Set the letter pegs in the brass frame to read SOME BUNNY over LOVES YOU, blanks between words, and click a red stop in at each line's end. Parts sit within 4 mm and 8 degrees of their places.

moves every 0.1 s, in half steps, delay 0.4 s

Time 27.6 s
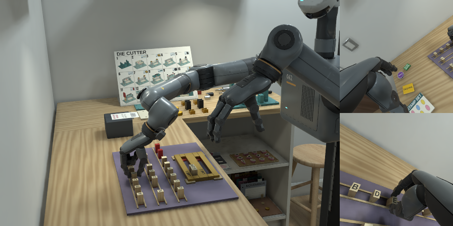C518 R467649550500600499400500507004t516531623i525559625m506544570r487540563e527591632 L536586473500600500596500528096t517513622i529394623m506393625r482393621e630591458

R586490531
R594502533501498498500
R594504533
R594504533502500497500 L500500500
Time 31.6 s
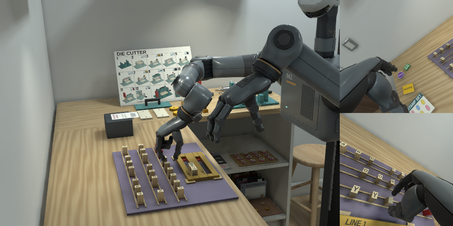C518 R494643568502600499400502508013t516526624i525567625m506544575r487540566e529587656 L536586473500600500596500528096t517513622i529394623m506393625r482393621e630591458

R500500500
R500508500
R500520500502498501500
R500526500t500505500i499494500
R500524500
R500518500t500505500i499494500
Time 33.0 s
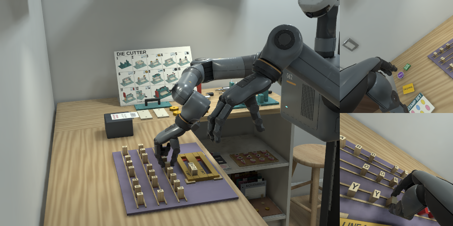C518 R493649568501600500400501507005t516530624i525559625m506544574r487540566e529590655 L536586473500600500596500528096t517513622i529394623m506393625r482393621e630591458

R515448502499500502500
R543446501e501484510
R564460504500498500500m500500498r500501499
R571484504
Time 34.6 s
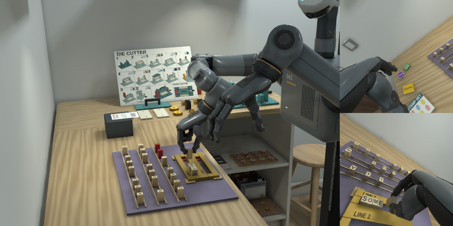C518 R512639569500600500400500506004t516531623i525559625m506544567r487541560e529586657 L536586473500600500596500528096t517513622i529394623m506393625r482393621e630591458

R501514498t501501500i500498500
R501508498t500499500i500501500
R501504498
R500502500t500498499i500502499
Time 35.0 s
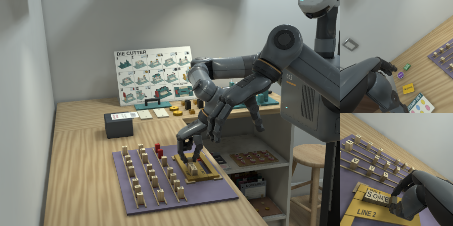C518 R512647569500600500400500507004t516531623i525559625m506544567r487541560e529589656 L536586473500600500596500528096t517513622i529394623m506393625r482393621e630591458

Rt500498500i500503500
Rt500496500i500504500
Rt500498500i500505500m500500503r500500502
Rm500500505r500499504
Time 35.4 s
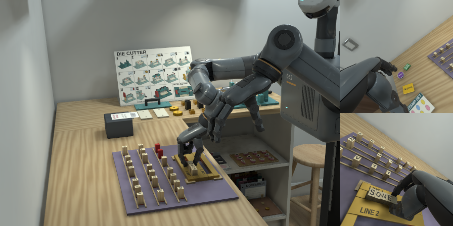C518 R512649568500600500400500507006t516530624i525561625m506544567r487541560e529590656 L536586473500600500596500528096t517513622i529394623m506393625r482393621e630591458

R500494500t501500500m500500506r500499505
R500474500m500500505r500500504
R496456495r500500503
R474460473
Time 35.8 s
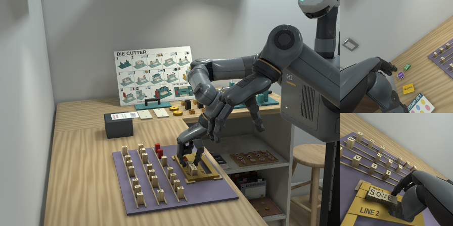C518 R512649568500600500400500507011t516526623i525565625m506544567r487541560e529591656 L536586473500600500596500528096t517513622i529394623m506393625r482393621e630591458

R447476447
R432492429
R425502422e490508430
R425504422e494512425
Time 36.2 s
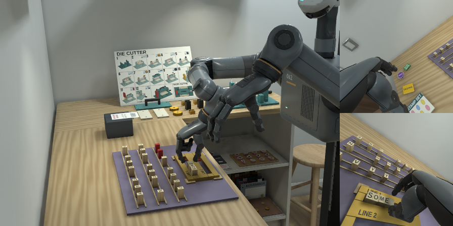C518 R512644568500600500400500507012t517526623i525567625m506544574r487540566e529588656 L536586473500600500596500528096t517513622i529394623m506393625r482393621e630591458

R424502424e499508421
R424504427
R424504427
R433506432497502501500
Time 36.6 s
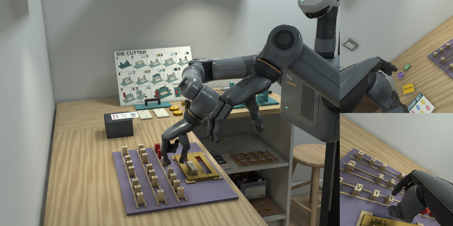C518 R498642554501600500400501507012t517526623i525567625m506544574r487540566e527588642 L536586473500600500596500528096t517513622i529394623m506393625r482393621e630591458

R447504444
R460502461
R474502476
R486500488
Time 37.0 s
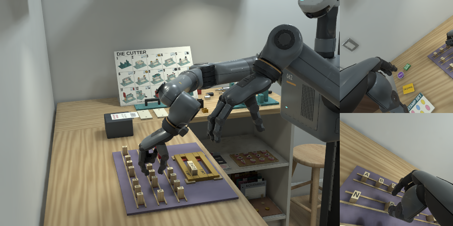C518 R482642538501600500400501507012t517526623i525567625m506544574r487540566e527589623 L536586473500600500596500528096t517513622i529394623m506393625r482393621e630591458

hold
hold
hold
R502512501
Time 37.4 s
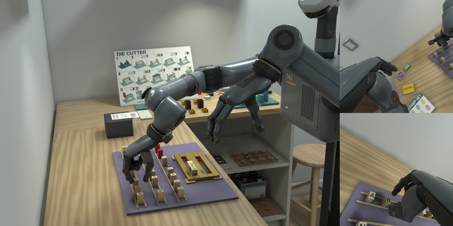C518 R473643528501600500400501508012t517526623i525567625m506544574r487540566e531588610 L536586473500600500596500528096t517513622i529394623m506393625r482393621e630591458

R501524498500502500500t500502500i500498500
R501526498t500504500i500495500
R500522500499502502500
R500516500t500503500i500495500
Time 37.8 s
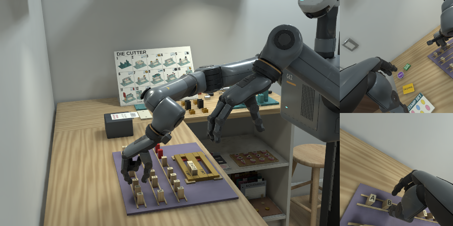C518 R472643528501600499400501508012t517526623i525567625m506544574r487540566e531588609 L536586473500600500596500528096t517513622i529394623m506393625r482393621e630591458

R500508500t500503500i500495500
Rt500503500i500495500
Rt500501500i500498499
Rt501504499i500496498m500500498r500500498
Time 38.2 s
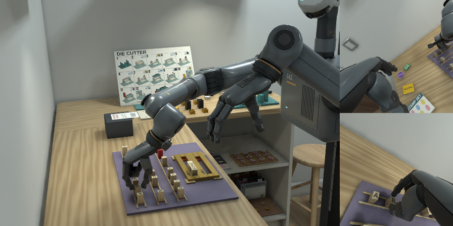C518 R472648527500600499400500509007t517530623i525563625m506544574r487540566e532590609 L536586473500600500596500528096t517513622i529394623m506393625r482393621e630591458

Rm500500497r500500497
Rt501506499i500494499m500500497r500500497
Rm500500497r500500497
R502500501m500500497r500500497
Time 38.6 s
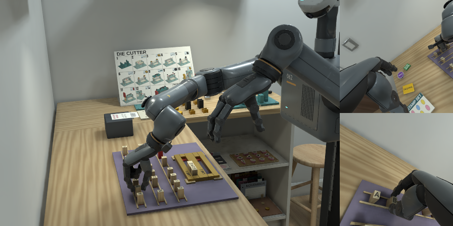C518 R472649527500600499400500509005t516530624i525560625m506544574r487540566e532590609 L536586473500600500596500528096t517513622i529394623m506393625r482393621e630591458

R501502503m500500497
hold
Rm500500498r500501499
hold
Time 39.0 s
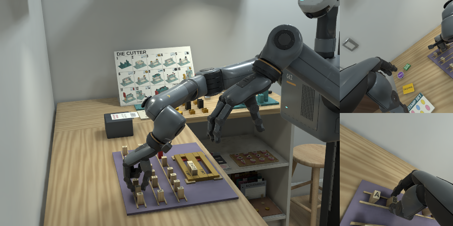C518 R472649527500600499400500509004t516531624i525560625m506544571r487540563e532591609 L536586473500600500596500528096t517513622i529394623m506393625r482393621e630591458

hold
R499480502
R502456504
R515442518
R531446534e482488552
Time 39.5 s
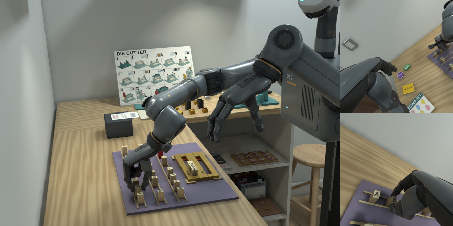C518 R472649528500600499400500509004t516531624i525560625m506544567r487541560e532591609 L536586473500600500596500528096t517513622i529394623m506393625r482393621e630591458

R549466556
R561490571
R566500577
R566502577
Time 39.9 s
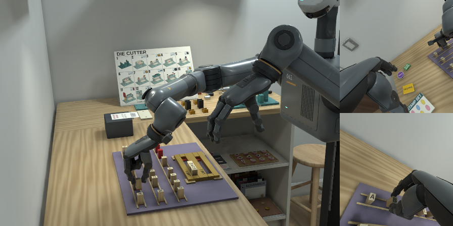C518 R473642529500600499400500509004t516531624i525560625m506544567r487541560e530587612 L536586473500600500596500528096t517513622i529394623m506393625r482393621e630591458

R567502575
R568502574
R567502575
R562500572
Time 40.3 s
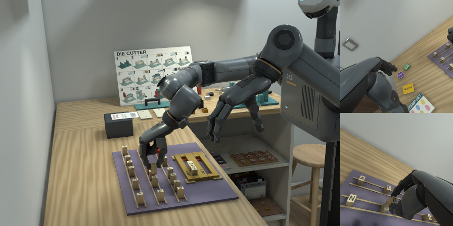C518 R485637543499600498400500509004t516531624i525560625m506544567r487541560e526587631 L536586473500600500596500528096t517513622i529394623m506393625r482393621e630591458

R556502564
R546502549e513502546
R533502535e510504535
R521500524
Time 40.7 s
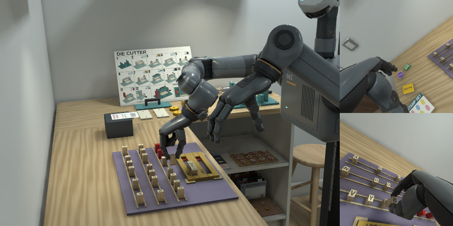C518 R500637559499600498400500509004t516531624i525560625m506544567r487541560e527586648 L536586473500600500596500528096t517513622i529394623m506393625r482393621e630591458

R512500511
hold
R500500500
hold
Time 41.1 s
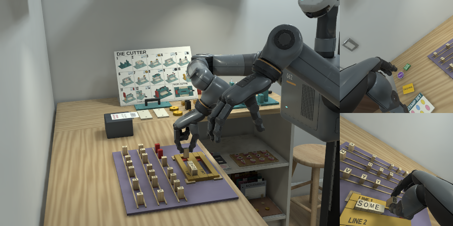C518 R510638571500600498400500509004t516531624i525560625m506544567r487541560e530586659 L536586473500600500596500528096t517513622i529394623m506393625r482393621e630591458

R500502500
R500518500501498503500
R499536502500496504500
R499540502
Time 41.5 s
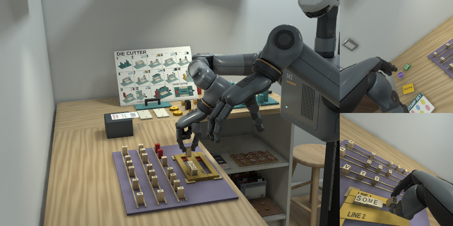C518 R511638572500600499400500509004t516531624i525560625m506544567r487541560e530586660 L536586473500600500596500528096t517513622i529394623m506393625r482393621e630591458

R500534500
R501526498
R502520497t501504499i499496499 L500500500
R502514497t501501500i500499500
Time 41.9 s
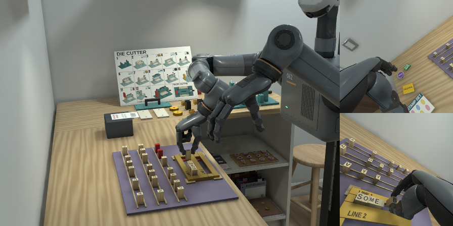C518 R511642572499600499400499508004t516531624i525560625m506544567r487541560e531587661 L536586473500600500596500528096t517513622i529394623m506393625r482393621e630591458

R501510498t500499500i500501500
Rt500498500
Rt500498500i500502500
R500500500t500498500i500502500
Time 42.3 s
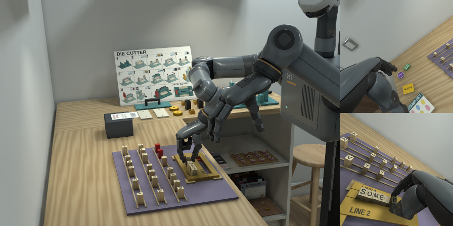C518 R511648572498600499400498507004t516531624i525560625m506544567r487541560e531590660 L536586473500600500596500528096t517513622i529394623m506393625r482393621e630591458

Rt500495500i501507500m500500501r500500501
Rt500497500i500505500m500500504r500499504
Rm500500506r500499505
R500496500m500500505
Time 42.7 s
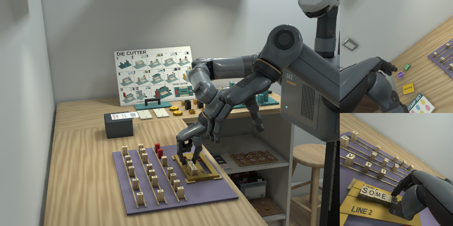C518 R511649572498600499400499507007t516529624i525561626m506544567r487541560e531590660 L536586473500600500596500528096t517513622i529394623m506393625r482393621e630591458

R500478500i500500499m500500504r500500503
R499462495
R496462470
R493472440
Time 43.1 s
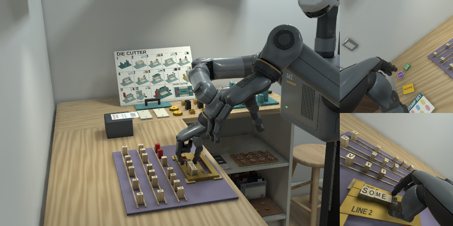C518 R511649572498600499400499507013t516526624i525567626m506544571r487540564e531590660 L536586473500600500596500528096t517513622i529394623m506393625r482393621e630591458

R488488417
R485500406501500498500
R484504403e492516405 L501500498
R486504404
